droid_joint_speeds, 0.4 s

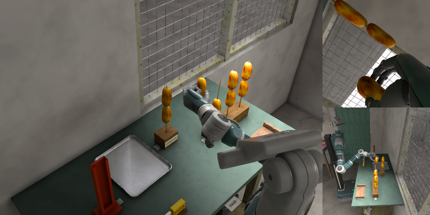R joints -3 52 12 128 -10 -68 -31, 491 -485 1142, 28 -95 -9, 96 29 -2, 30, tips 15 25 124, 24 70 125, 6 69 125, -10 42 56, -22 41 51. Torso joints 744. Base. Camera 20 372 1930, 45 -59 -67, -80 -60 0

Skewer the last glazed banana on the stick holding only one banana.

[0.34, 0.13, -0.10, -0.27, -0.36, -0.36, -0.09, 0.85, 0.000, 0.000, 0.000, 0.000, 0.000, 0.000, 0.000, 0.000, 0.000, 0.000, 0.000, 0.000, 0.000, 0.000, 0.000, 0.000, 0.000, 0.000, 0.000]
